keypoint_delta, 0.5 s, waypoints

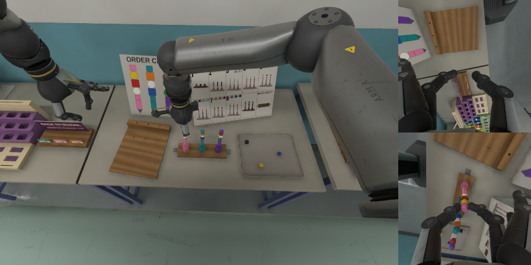R -58 567 360, 0 100 -2, -29 2 96, 12, tips 0 -15 145, 23 91 137, 0 14 147, -23 90 138. L -360 427 336, 1 100 0, -33 0 -94, 27, tips 0 23 144, 23 -100 131, 0 -22 146, -23 -102 129. Base. Head 2 59. Camera 761, 0 86 52, 100 0 0

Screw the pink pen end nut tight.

R498499498505501499498500506t500499500i500500500m500501500r500501499 L499500500500500495503500504t500500500i500498499r500500500 B500500500
